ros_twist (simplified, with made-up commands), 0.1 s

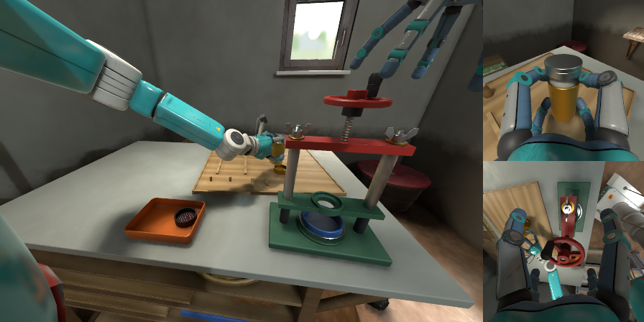R 515 44 349, 5 20 -98, -96 27 0, 126, tips 0 -73 123, 72 0 123, 0 72 123, -73 0 123. L 662 309 121, 95 -20 -25, 3 -72 69, 54, tips 0 31 121, 32 0 122, 0 -37 123, -37 0 123. Base. Head 39 26. Camera 149 58 335, 70 57 -44, 63 -78 0

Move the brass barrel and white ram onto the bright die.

right_twist: {linear: {x: 0.000, y: 0.000, z: 0.000}, angular: {x: 0.00, y: 0.00, z: 0.00}}
right_gripper: {position: 0.126}
right_thumb: {thumb_x: 0.000, thumb_y: 0.000, thumb_z: 0.000}
right_index: {index_x: 0.000, index_y: 0.000, index_z: 0.000}
right_middle: {middle_x: 0.000, middle_y: 0.000, middle_z: 0.000}
right_ring: {ring_x: 0.000, ring_y: 0.000, ring_z: 0.000}
left_twist: {linear: {x: 0.122, y: -0.027, z: -0.052}, angular: {x: -0.05, y: 0.03, z: 0.16}}
left_gripper: {position: 0.039}
left_thumb: {thumb_x: 0.000, thumb_y: 0.000, thumb_z: 0.000}
left_index: {index_x: 0.000, index_y: 0.000, index_z: 0.000}
left_middle: {middle_x: 0.000, middle_y: 0.000, middle_z: 0.000}
left_ring: {ring_x: 0.000, ring_y: 0.000, ring_z: 0.000}
cmd_vel: {linear: {x: 0.000, y: 0.000}, angular: {z: 0.00}}
head: {pan: 0.00, tilt: 0.00}
